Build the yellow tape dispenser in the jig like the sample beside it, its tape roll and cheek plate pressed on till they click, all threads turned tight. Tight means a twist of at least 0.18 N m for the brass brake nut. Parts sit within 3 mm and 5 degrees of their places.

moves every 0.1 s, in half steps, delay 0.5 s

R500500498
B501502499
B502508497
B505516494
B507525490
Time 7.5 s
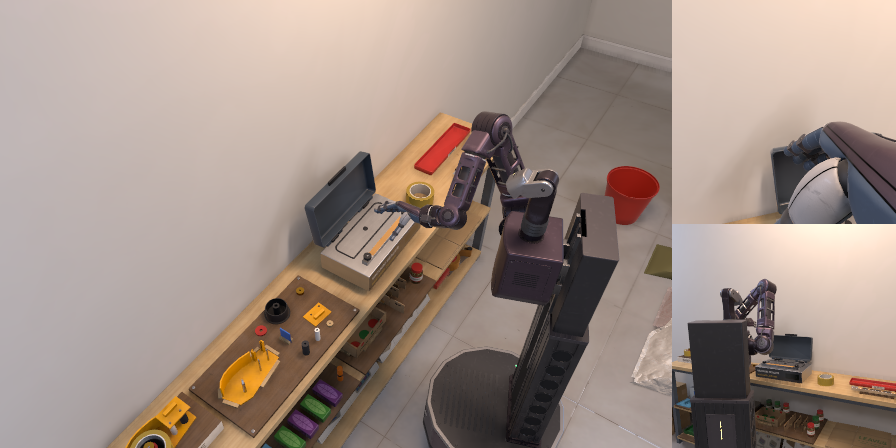C546 R525810547423562485462475589081t513490603i518589604m503590605r489590602l476588586e598750576

B510532487
B512539484
B514546481
B516551479
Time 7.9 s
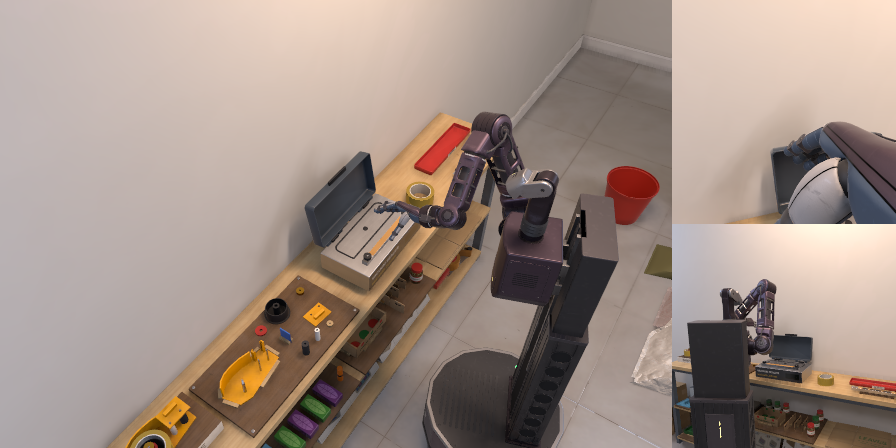C546 R524810545423562486463475589081t513490603i518589604m503590605r489590602l476588586e596750573

B518556477
B519561475
B520564474
B521566473
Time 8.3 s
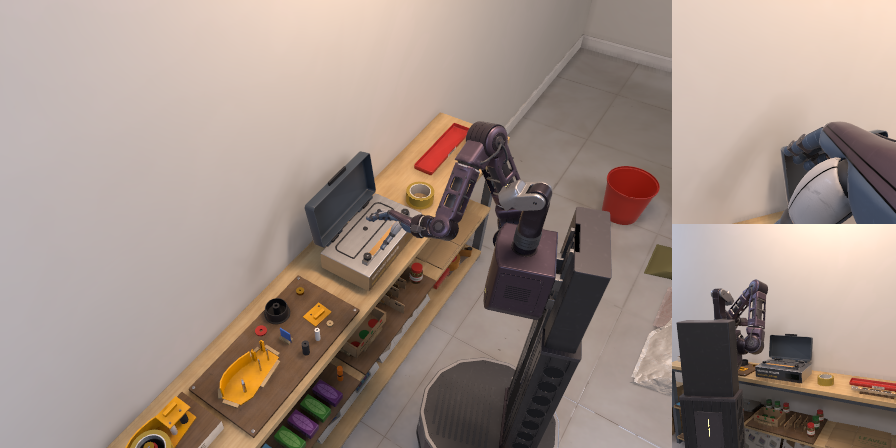C546 R516810536423562489467475591081t513490603i518589604m503590605r489590602l476588586e590750561

B521567472
B521568472
B521567473
B521566473
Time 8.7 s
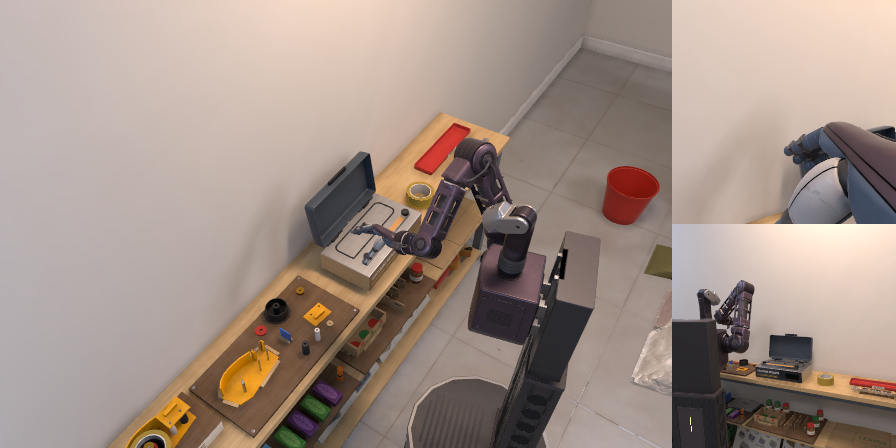C546 R501810519422562496475475593081t513490603i518589604m503590605r489590602l476588586e578750541

B521565473
B520561475
B518555477
B516551479
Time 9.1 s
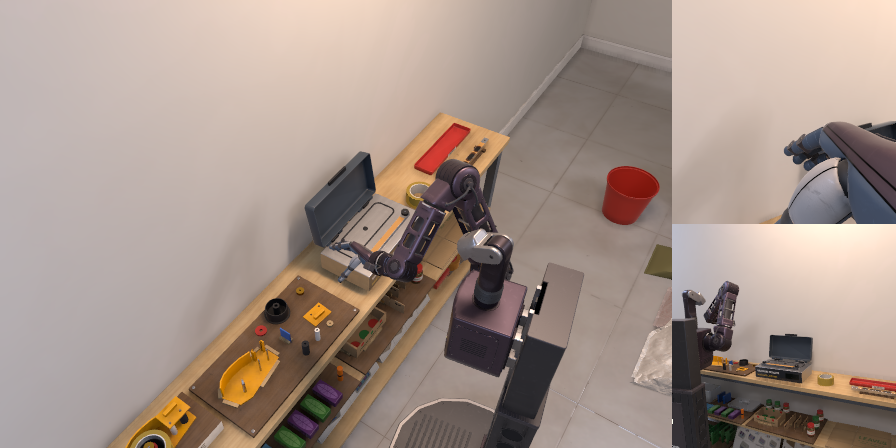C546 R485810505422562502482475595081t513490603i518589604m503590605r489590602l476588586e563750521

B513545482
B512539484
B510532487
B507524490
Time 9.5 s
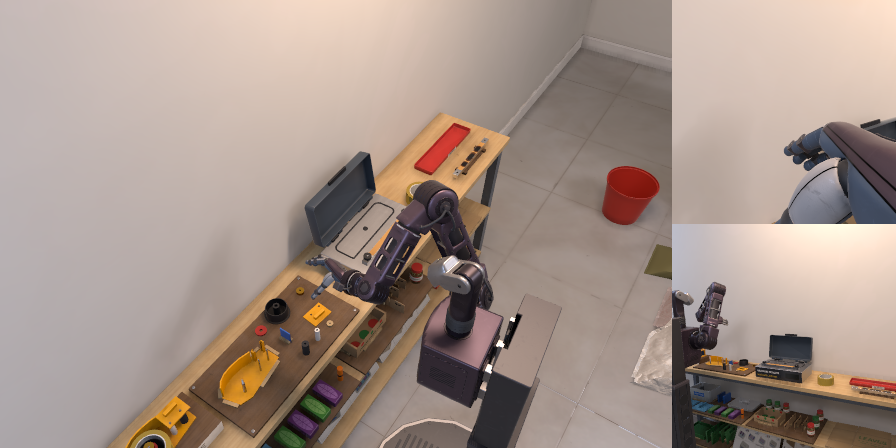C546 R470810495422562508489475596081t513490603i518589604m503590605r489590602l476588586e548750503

B505516493
B503508496
hold
hold
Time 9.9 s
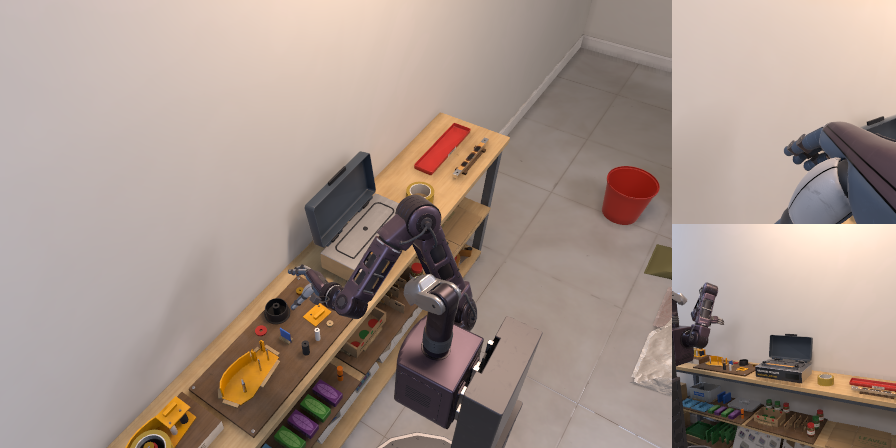C546 R460810487423562511494474596081t513490603i518589604m503590605r489590602l476588586e538750492

hold
hold
hold
hold
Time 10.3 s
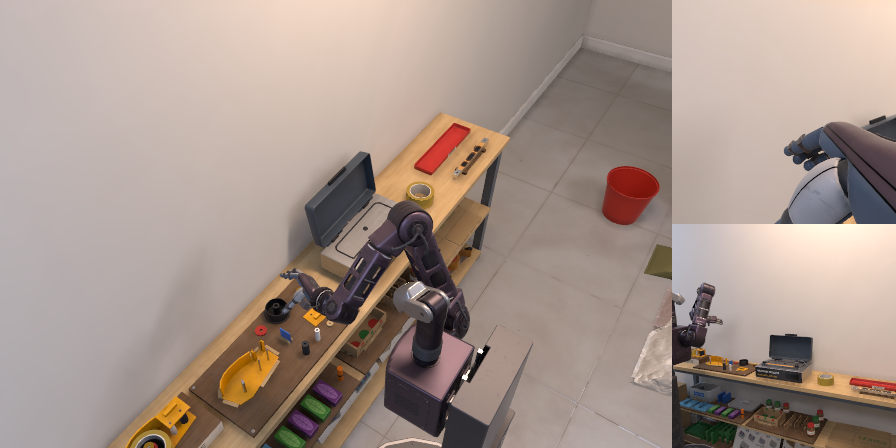C546 R457810486423562512495475597081t513490603i518589604m503590605r489590602l476588586e535750489

hold
hold
R501504496496500499500
R501510494490502499500
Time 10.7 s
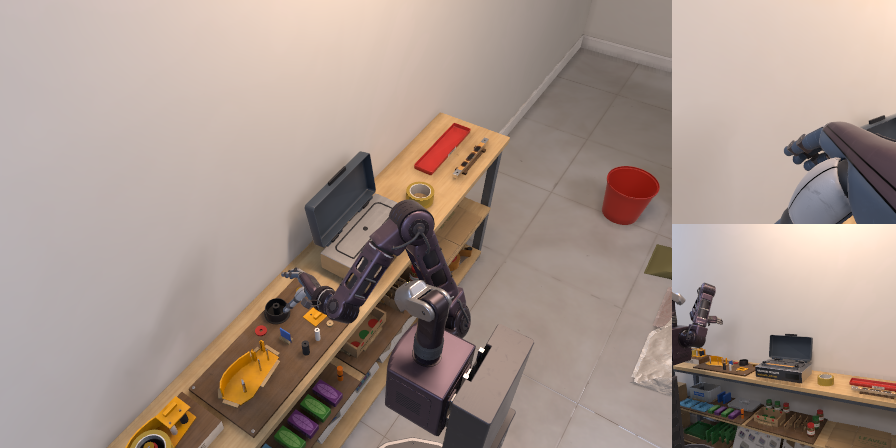C546 R457810486423562512495475597081t513490603i518589604m503590605r489590602l476588586e535750489

R503522490480504495500e497504510
R504532484469506494500e498504514
R507542475455508492500e497508522
R511548465445510489500e496510530
R514550455435512488500e494514533
R517550444425516486500e493516537
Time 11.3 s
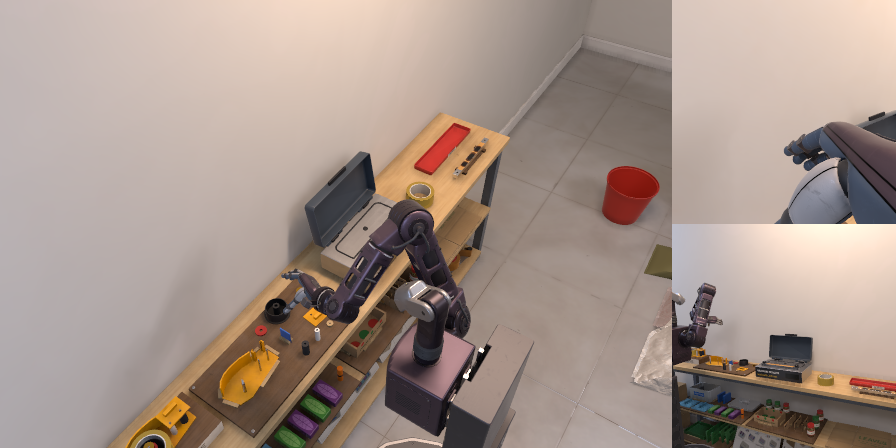C546 R458812486423563510496479598081t513490603i518589604m503590605r489590602l476588586e535751490

R519544428413522485500e494520544
R521534414403526484500e494524548
R519516402395532483500e494528550
R515492395388536480500e495532554
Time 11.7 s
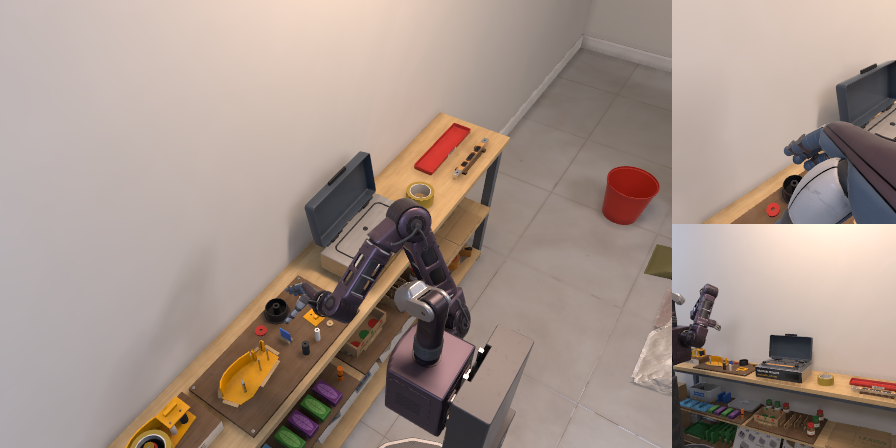C546 R460822478428569489503519598081t513490603i518589604m503590605r489590602l476588586e533753495

R509466394380542477500e495538558
R500440403376548474500e497542558
R488416420373554470500e497546558
R475394440371556465500e497550558
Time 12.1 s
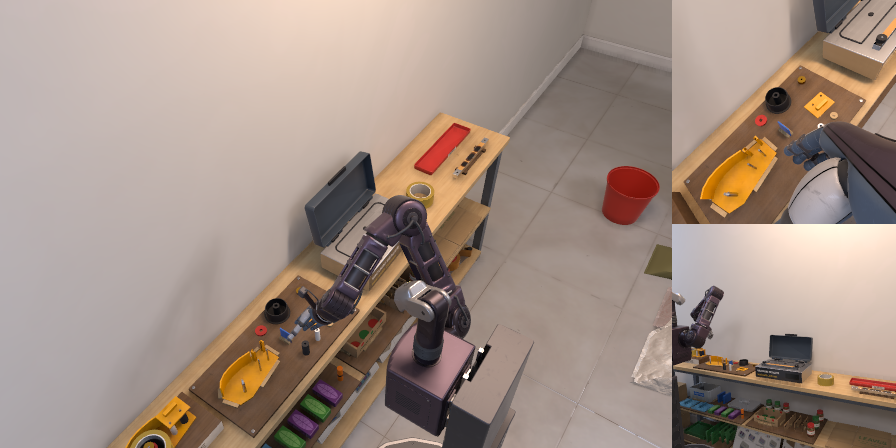C546 R464829461430558459523573564081t513490603i518589604m503590605r489590602l476588586e532757504

R462384469374556464500e497552556
R450382500376558462500e497554552
R437390534378562458500e498556548
R431404568383564455500
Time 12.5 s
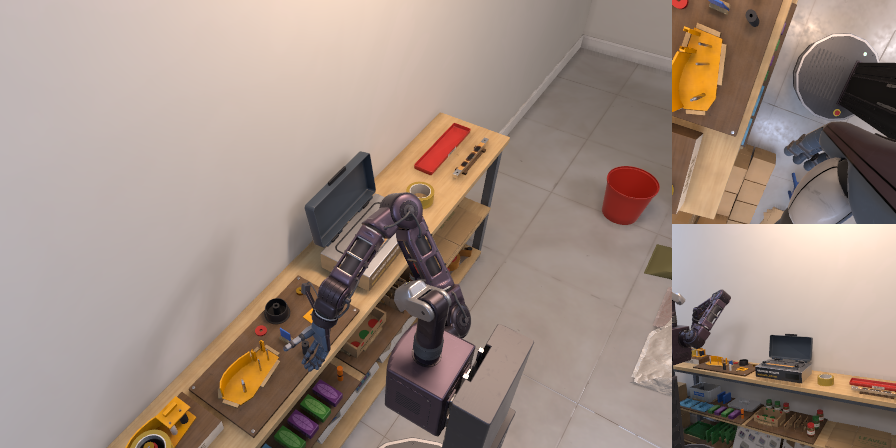C546 R464817441421528446546586477081t513490603i518589604m503590605r489590602l476588586e531765514

R429430596387566451500
R433460616392568446500e505558541
R442492626401566441500e505558539
R453524629407562436500e508556535
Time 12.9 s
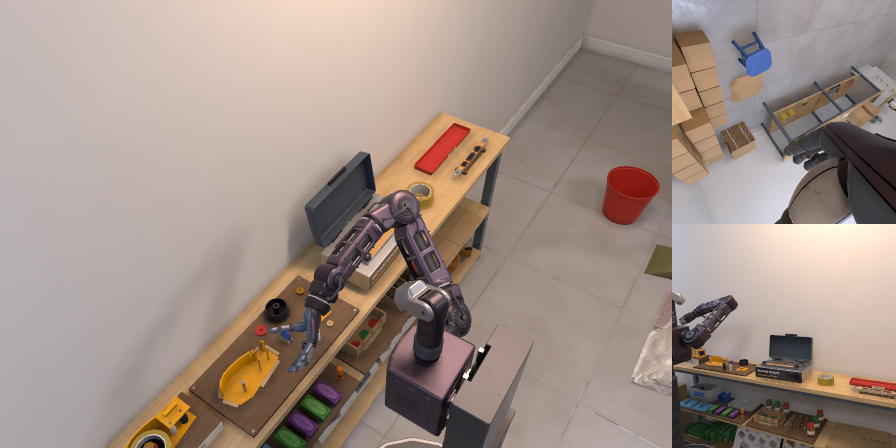C546 R456796439408513463539530413081t513490603i518589604m503590605r489590602l476588586e531774524

R470548621415558437500e510552532
R488566609422554436500e513550528
R504578591428548432500e515544524
R519584573434540433500e516540520
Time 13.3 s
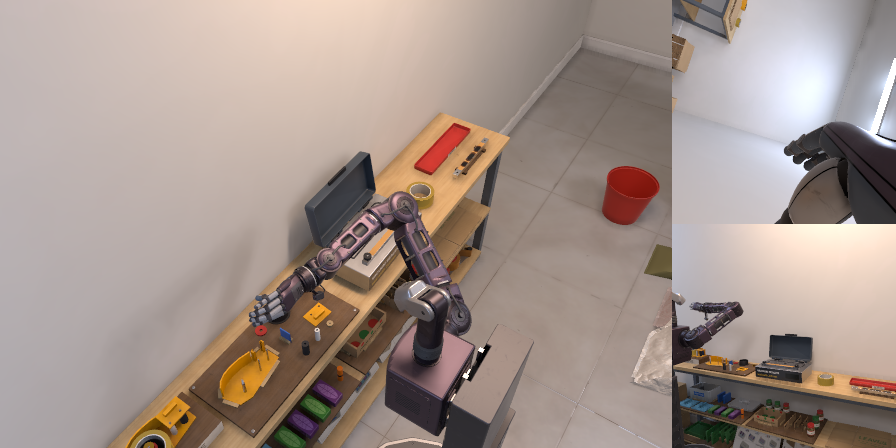C546 R441784464407536495482443419081t513490603i518589604m503590605r489590602l476588586e532785532

R531580556443534438500e516538518
R539576539449528441500e516534516
R543568526457522444500e513528512
R545558514464516451500e511524509
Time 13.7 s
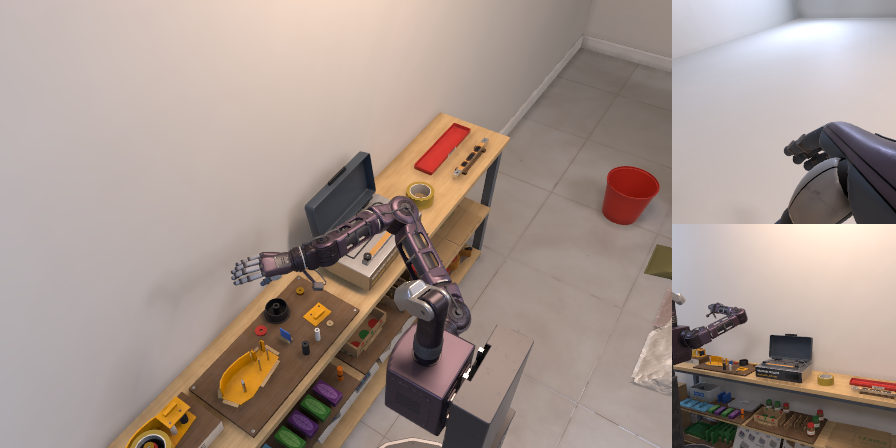C546 R438798487432573494430433474081t513490603i518589604m503590605r489590602l476588586e535795538

R542546505473510458500e509518507
R538538499478506465500e505516505
R531528498483504472500e505514505
R523518497490502481500
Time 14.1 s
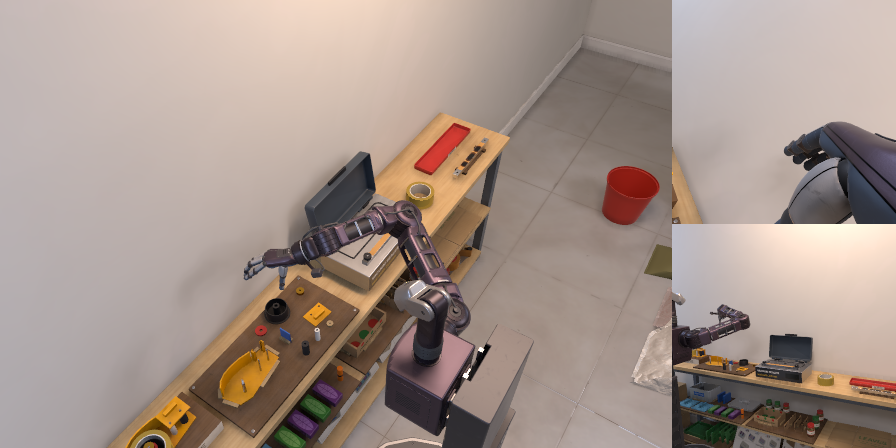C546 R445813496461589476408462509081t513490603i518589604m503590605r489590602l476588586e538802541

R513510496494500487500
hold
hold
R500498498
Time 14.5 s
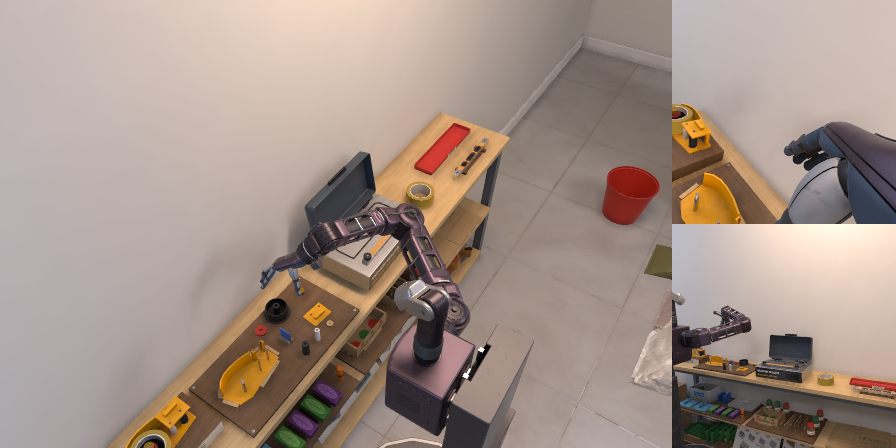C546 R454822497484591461402492520081t513490603i518589604m503590605r489590602l476588586e539806543

hold
hold
hold
hold
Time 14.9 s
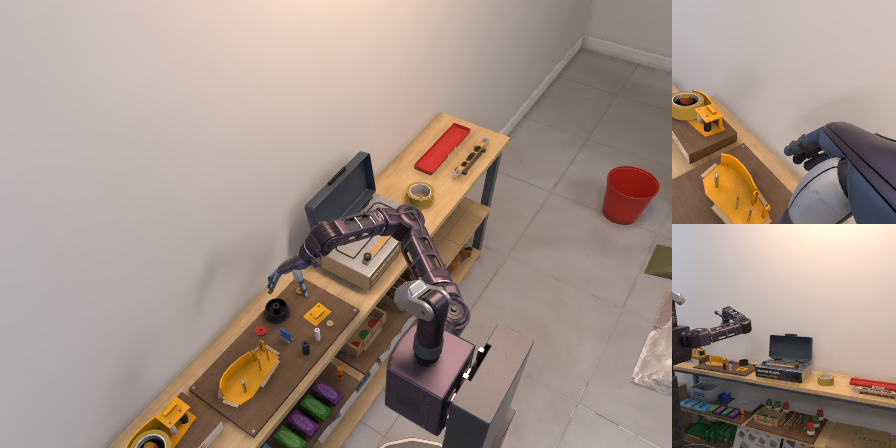C546 R457824497491590457402500520081t513490603i518589604m503590605r489590602l476588586e539807543

R501498494
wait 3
R500502498
R500512498e500514500
R501526496e500530500
R501540496e500542500
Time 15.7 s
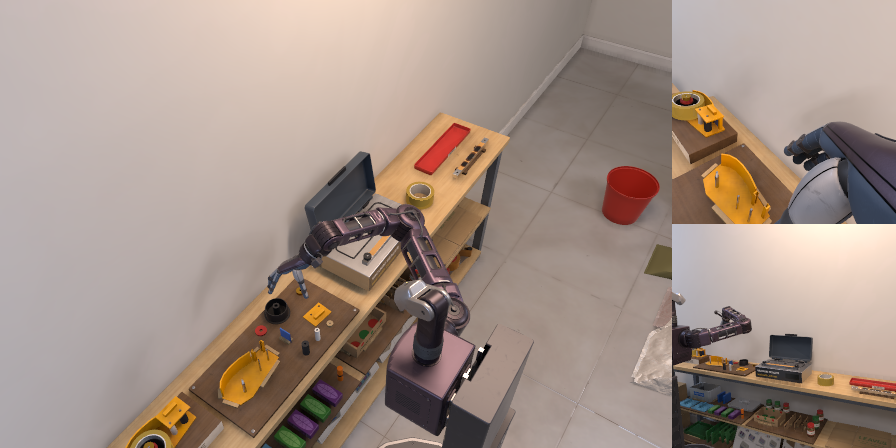C546 R457824497491590457402500520081t513490603i518589604m503590605r489590602l476588586e539806543

R498552498e502548500
R498556498e502550502
R500546498e502544502
R501532496e502536500
R501536496e500538500
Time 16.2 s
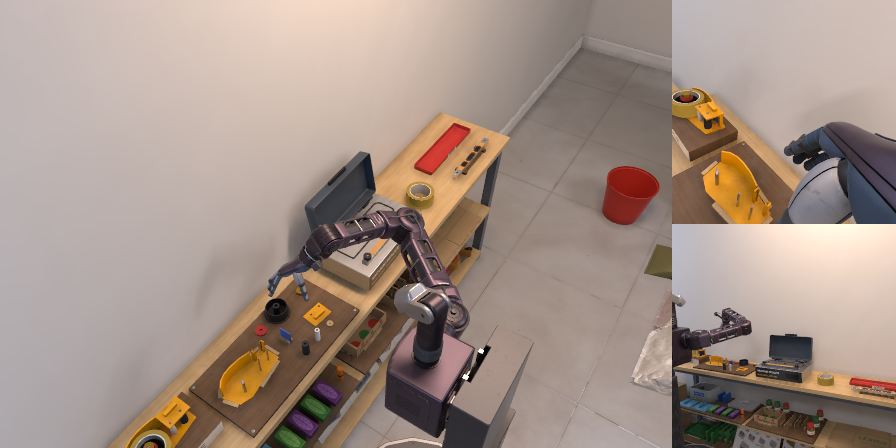C546 R457830496491590457402500520081t513490603i518589604m503590605r489590602l476588586e539812543

R501538496e500538500
R500538498e502538500
R500538498e502540500
R500540498e502542500
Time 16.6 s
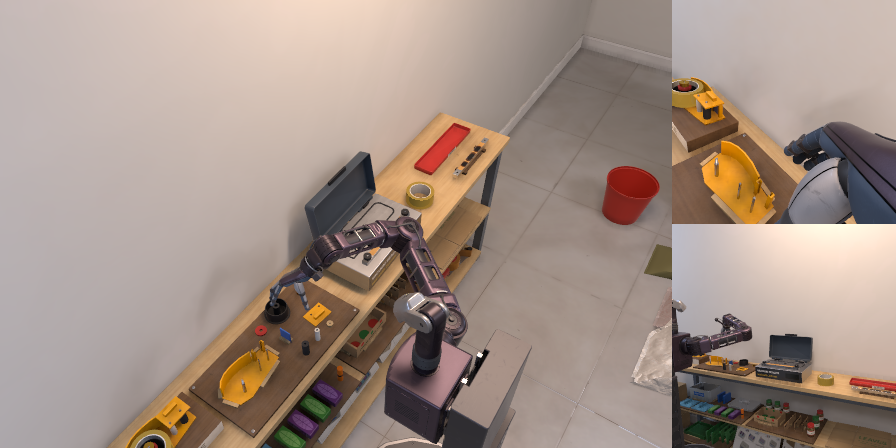C546 R457839497491590457402500520081t513490603i518589604m503590605r489590602l476588586e539821543

R500540498e500542500
R500532498e500538500
R501520496e500528498
R501506496
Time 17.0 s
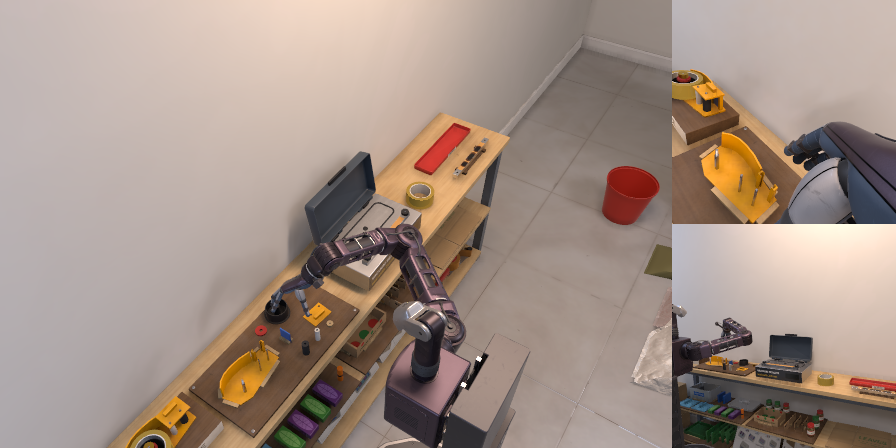C546 R457848496491590457402500520081t513490603i518589604m503590605r489590602l476588586e539829543

hold
hold
hold
hold
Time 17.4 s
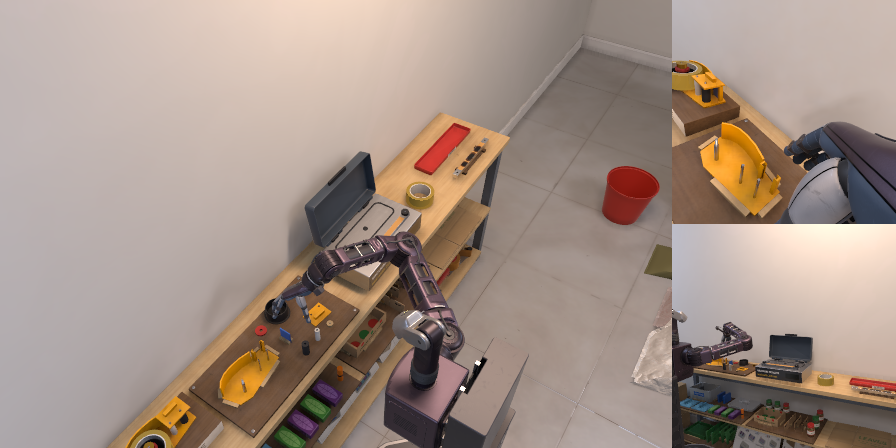C546 R457854497491590457402500520081t513490603i518589604m503590605r489590602l476588586e539836543

hold
Rr500499500
Ri501500500m501500500r500483501l501493503
Ri502500500r501456489l503469505
Rm502500500r502447464l506449489
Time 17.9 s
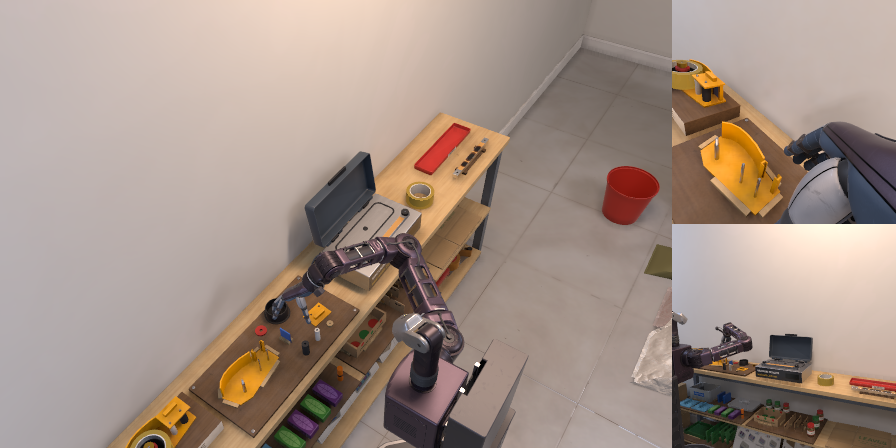C546 R457854496491590457402500520081t513490603i518589604m503590605r489590602l476588586e539836543

Rr502464455l505454464
Rr501487466l505477460
Rl501497476
Rr500500496l499501492
R500502500500502500500r500500498
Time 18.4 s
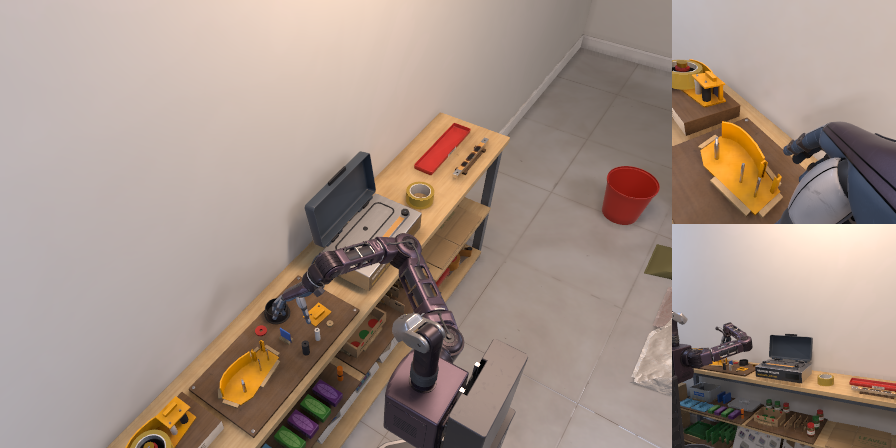C546 R457854496491590457402500520081t513490603i519589604m505590605r491538580l478544585e539836543

R492512517500508502500
R485524538498518502500l500500499
R476540563494528503500
R468550581493534505500
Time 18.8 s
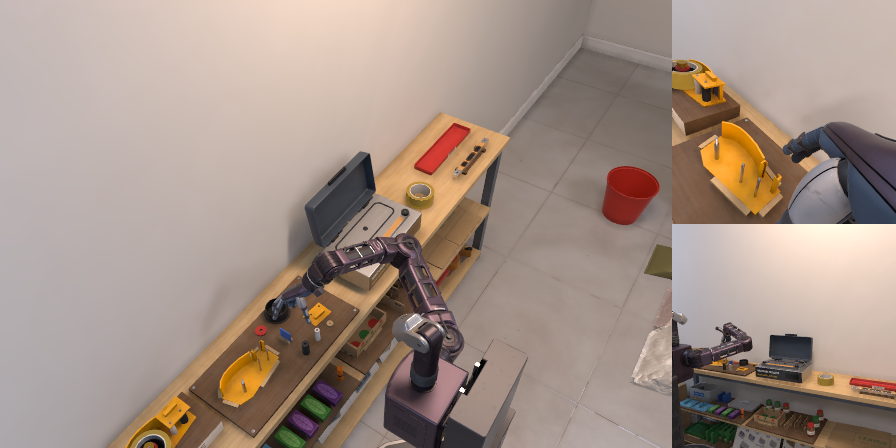C546 R457854496491590457402500520081t513489603i520589604m505590605r491534557l482533551e539836543

R465556586493538505500
R465556588493540505500
R465556588491540505500
R465556586493538505500
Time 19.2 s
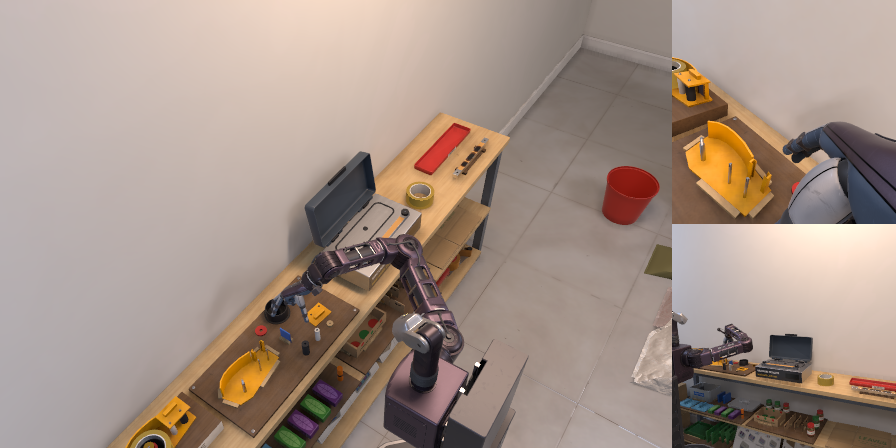C546 R454858504485589456405500531081t513489603i520589604m505590605r491534556l482533550e541839544

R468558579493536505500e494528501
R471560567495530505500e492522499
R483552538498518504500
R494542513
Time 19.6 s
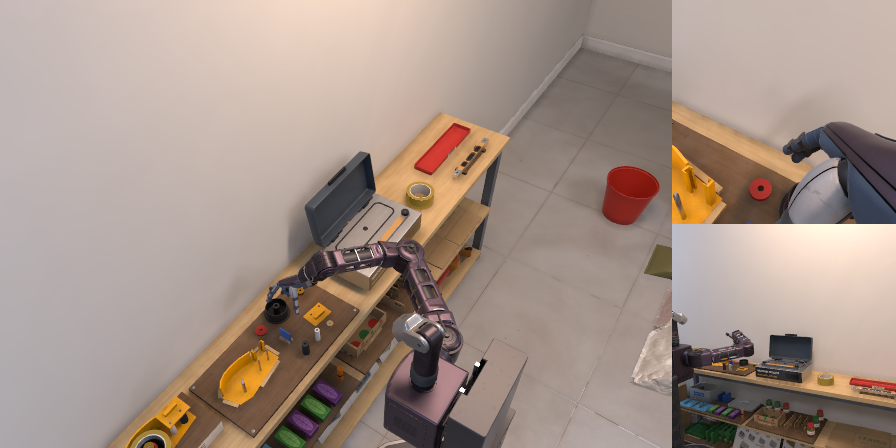C546 R446869522471585457417499556081t513489603i520589604m505590605r491534556l482533550e543847545

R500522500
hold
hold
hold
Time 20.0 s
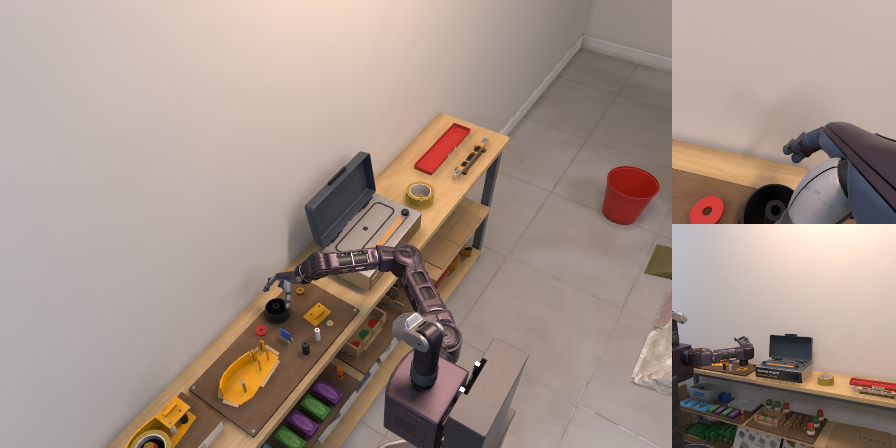C546 R440881536460583460430500571081t513489603i520589604m505590605r491534556l482533550e541852545

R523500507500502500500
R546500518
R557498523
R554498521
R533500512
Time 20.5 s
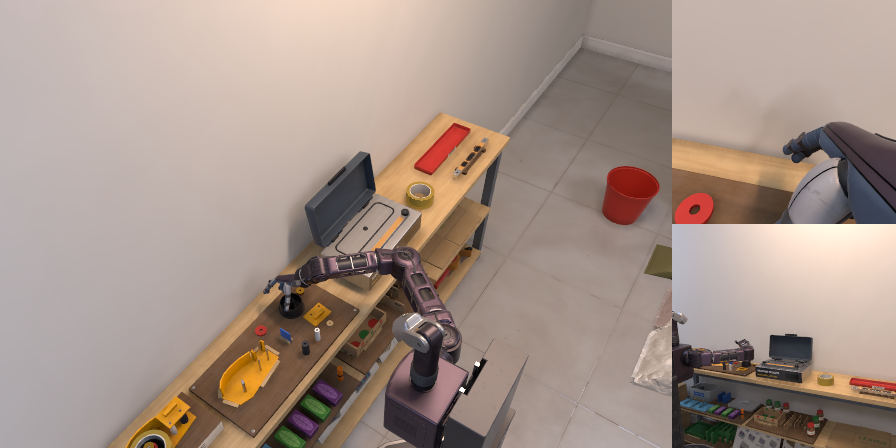C546 R440884537459583461430500571081t513489603i520589604m505590605r491534556l482533550e541853545

R512500504
hold
R500498498
hold
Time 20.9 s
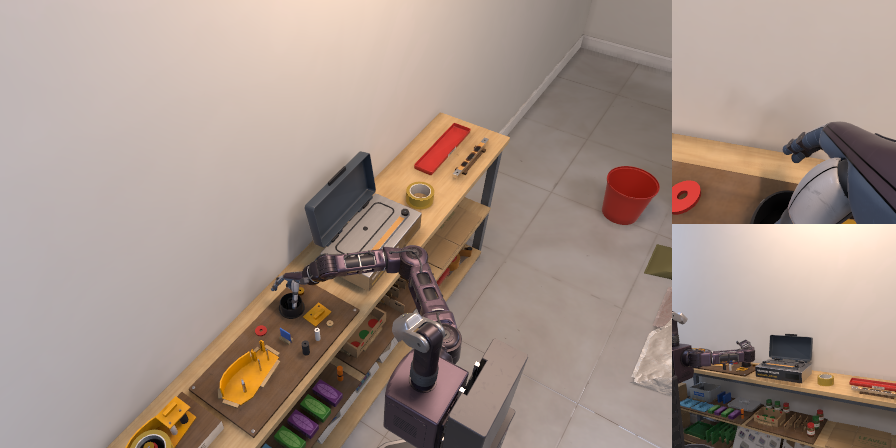C546 R450884541459582461431500572081t513489603i520589604m505590605r491534556l482533550e552854547

hold
R500506498t500501500m500499500
R500514498
R500522498
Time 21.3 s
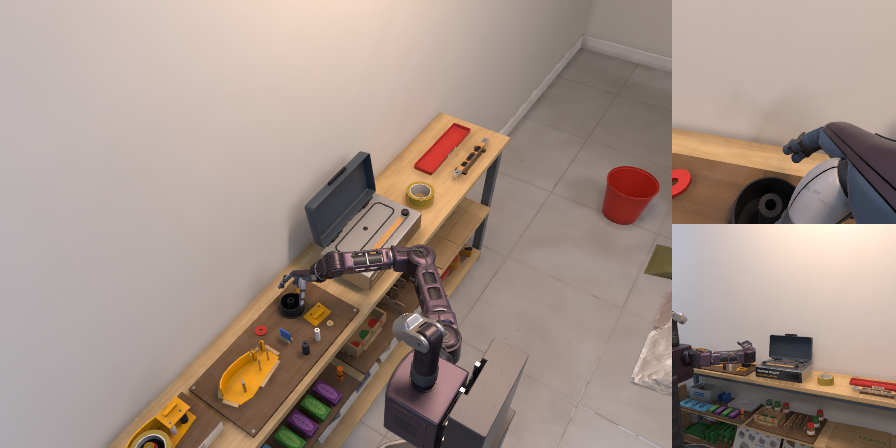C546 R451885542459583461431500572081t513489603i520589604m505590605r491534556l482533550e553854547

R500526498
R500530498498498500500
R500530498
R500528498500500500500
R500522498
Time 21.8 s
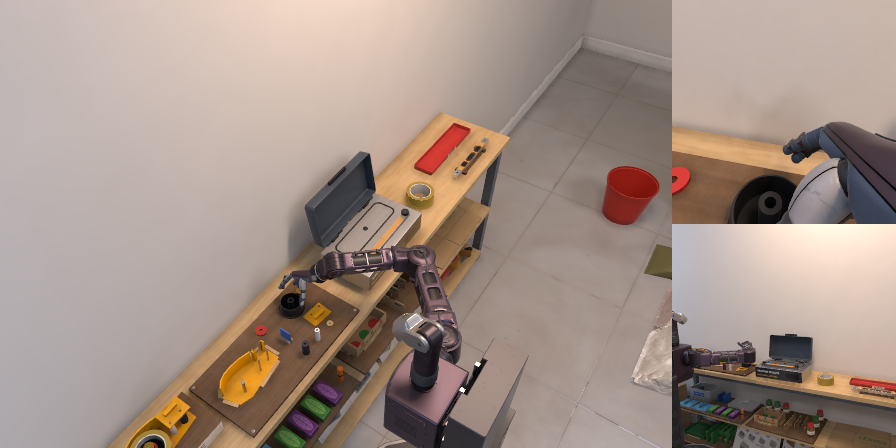C546 R451887542459583461431500572081t513491603i520589604m505589605r491534556l482533550e553855547

R501514496
R501508496
R500504498
hold
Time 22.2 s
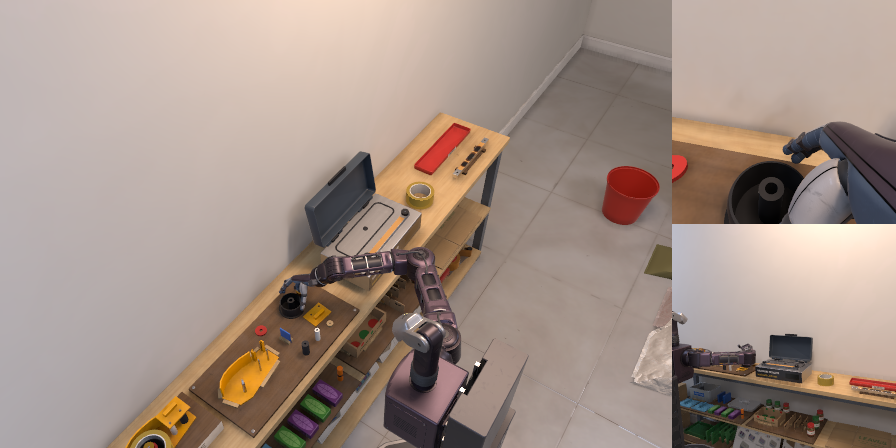C546 R451893542460582460430500572081t513490603i520589604m505589605r491534556l482533550e553858547

hold
hold
hold
hold
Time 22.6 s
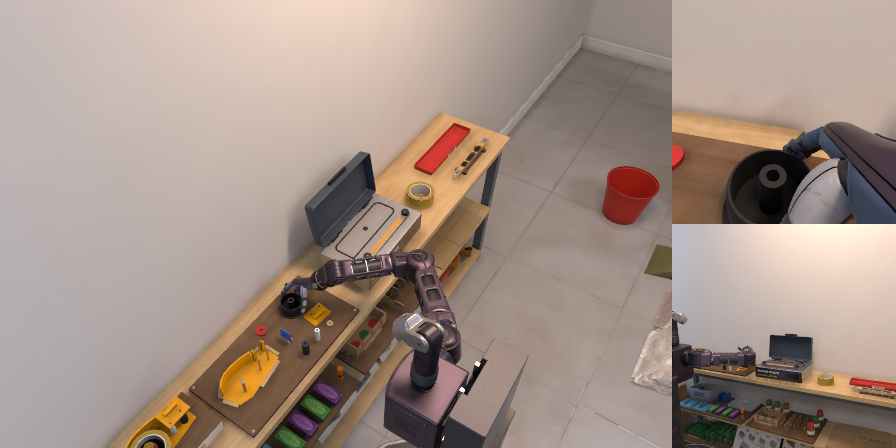C546 R451896542459582460430500572081t513490603i520589604m505589605r491534556l482533550e553859547

hold
Rt500508501i500493501m500495500
Rt500509501i500492501
Rt500508501i500493501m500495500
Rt500506500i500495500m500495500
Rt500501500i501500500m500495500
Rm500495500
Rt500506501i500497501m500498500
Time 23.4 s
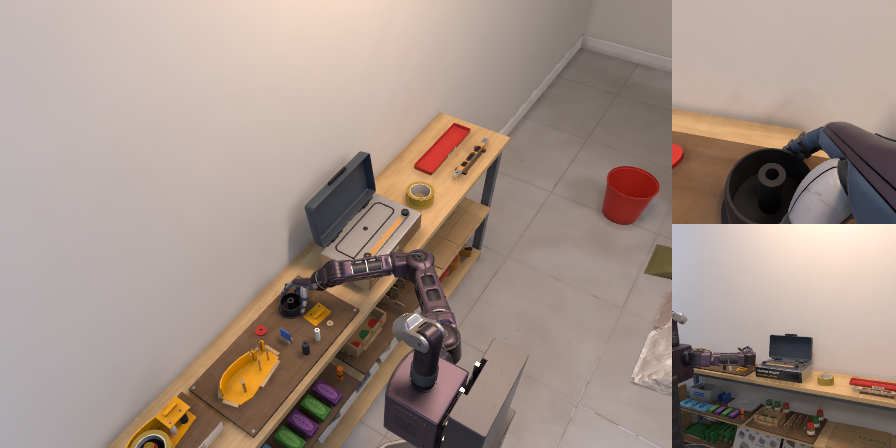C546 R451896542459582460430500572074t513497604i520582605m505585605r491534556l482533550e553859547

Rt500516501i499492501m500495500r500500498l501500498
Rt501525500i499488501m500491500
Rt501527499i499486501m500489500r500500497
R500498498m500488500l501500498
R500494498r500500498
R500486498r500500498l500500498
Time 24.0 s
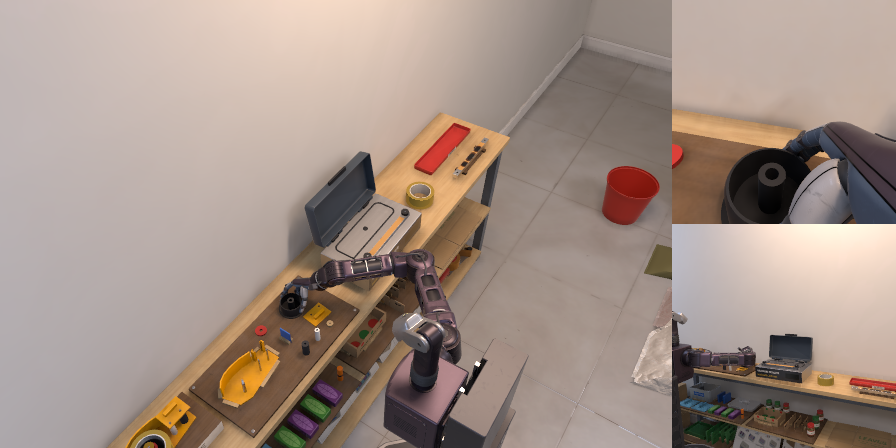C546 R451896542459582460430500572071t513498604i520582605m505581605r491534556l482533550e553859547

R501468496r500500498l500500498
R501446496
R499424492r500500498l500500498e498464502
R494412483e492458501
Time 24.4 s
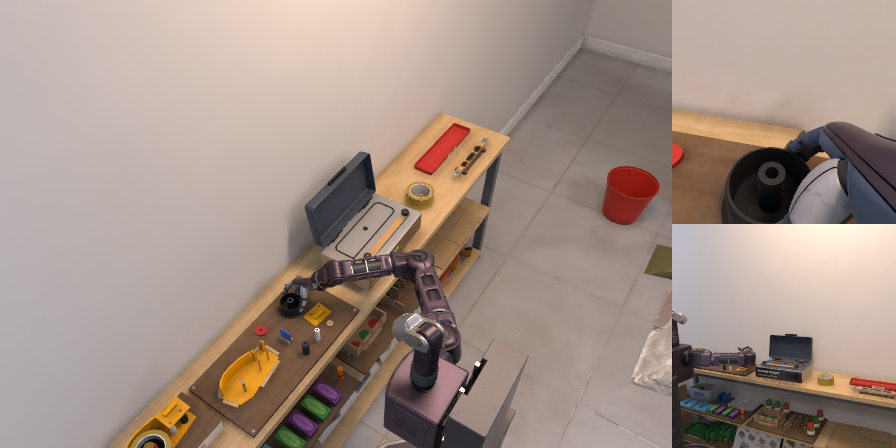C546 R451896542459582460430500572068t512500605i520581605m505580605r492534552l483533547e553859547

R482426453500502500500e474466499
R469454424500504498500r500501498l500501499e458480495
R462476402500506500500e441484488
R459488396500506500500
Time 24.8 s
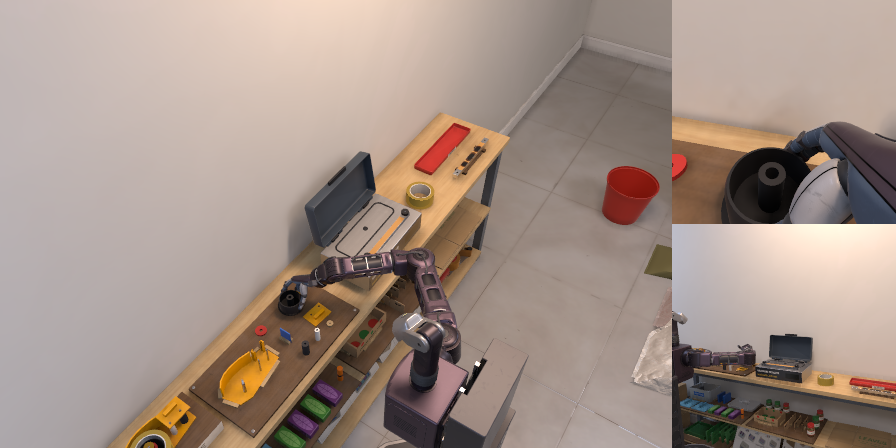C546 R451888542459582460430500572068t512500605i520581605m505580605r492533551l482533546e553854547

R461498396500506500500
R459496394500506500500r500501499l500501499
R459498392500506500500
R459498392500506500500e416490461
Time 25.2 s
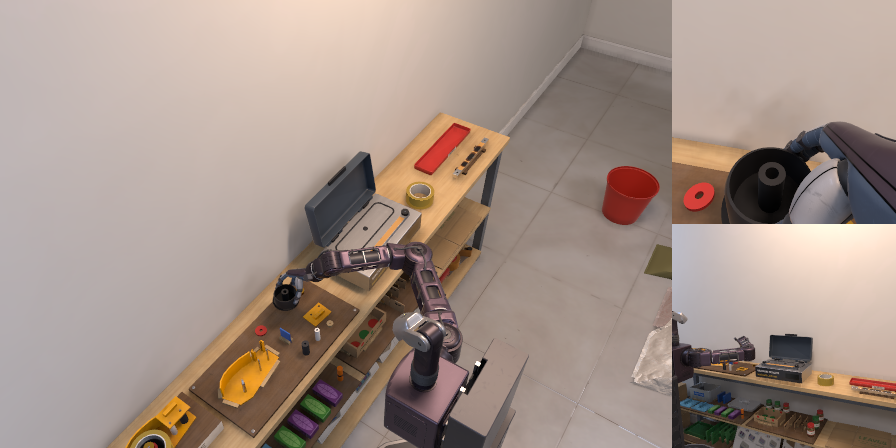C546 R446875528459582461432500574068t512500605i520581605m505580605r492534548l482534544e545849546

R459498392e421466456
R461498394500504502500e422446446
R461498394502506502500e424432434
R461496396502506500500e427426422
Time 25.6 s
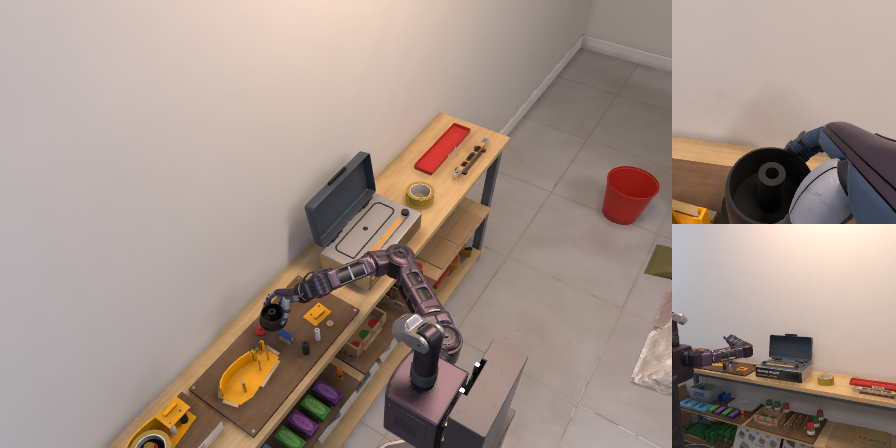C546 R439875510458583463435501576068t512500605i520581605m505580605r492535547l482535543e529848540

R461496396500506500500e431434412
R464498403500506500500e437458413
R475506428500504500500e456484438
R487512460
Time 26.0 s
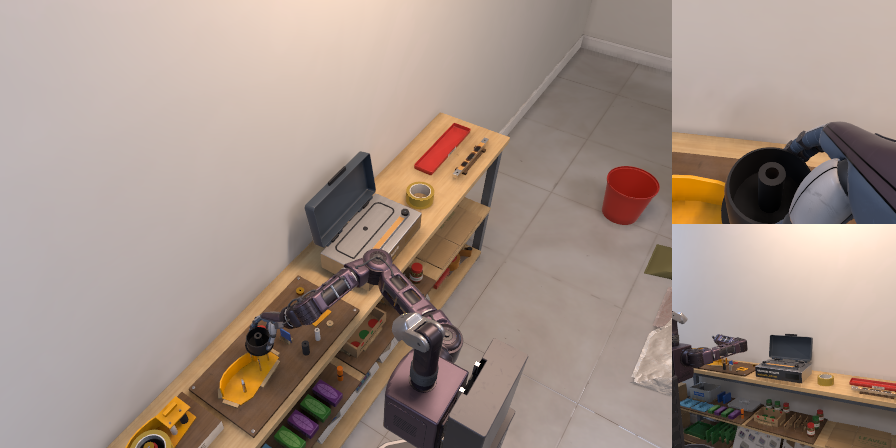C546 R430875488456582464438501578068t512500605i520581605m505580605r492535547l481535543e513838529

R496510487
hold
hold
hold
